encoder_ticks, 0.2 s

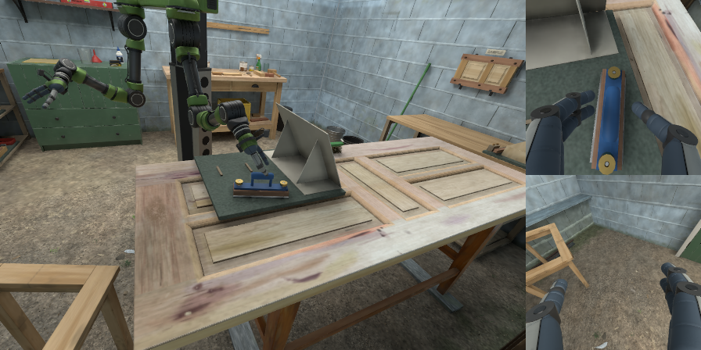R joints 10 2 124 55 -85 66, 596 -191 999, 83 12 -54, 14 -99 0, 126, tips 0 -75 146, 12 74 147, -12 74 147. L joints 69 23 93 -6 -66 140, 226 833 936, -38 43 -82, 75 67 0, 51, tips 0 35 146, 12 -34 147, -12 -34 147. Torso joints 584. Base. Camera 899 1270 1373, -72 -47 -51, -59 80 10
2166,2065,3457,2669,1080,2794,126,0,-75,146,12,74,147,-12,74,147,2833,2314,3106,1977,1300,3635,51,0,35,146,12,-34,147,-12,-34,147,584,0,0,2048

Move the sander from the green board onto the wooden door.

2166,2065,3458,2669,1080,2794,126,0,-75,146,12,74,147,-12,74,147,2835,2306,3082,1974,1331,3641,52,0,35,146,12,-34,147,-12,-34,147,584,0,0,2048
